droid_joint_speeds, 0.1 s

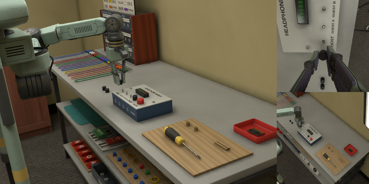R joints -80 101 77 117 74 97 54, 617 141 110, 0 0 -100, -100 5 0, 18. Torso joints 610. Base. Camera -8 -1182 576, 44 83 -34, 86 -50 -8

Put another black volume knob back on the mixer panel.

[0.37, 0.14, -0.05, 0.16, -0.16, -0.08, -0.55, 0.92, 0.000, 0.000, 0.000, 0.00]
